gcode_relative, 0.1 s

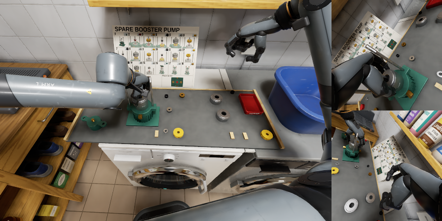R 504 -357 276, -1 0 -100, 81 58 0, 20, tips 17 21 108, 26 71 109, 6 44 74, -13 40 66. L 529 -1 139, 6 11 -99, -83 56 1, 51, tips 17 -9 124, 26 -77 125, 6 -76 125, -14 -43 56. Base. Head -12 52. Camera 124 -16 546, 61 -13 -78, -21 -98 0

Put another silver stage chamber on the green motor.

T1 G91 G1 X0.0 Y0.0 Z0.0 A0.0 B0.0 C0.0 S19.8
T2 G91 G1 X0.0 Y0.0 Z0.0 A0.0 B0.0 C0.0 S51.4
T2 M100 (thumb) 1.1 1.1 0.0
T2 M100 (index) 0.0 -2.2 0.1
T2 M100 (middle) 0.0 -2.2 0.2
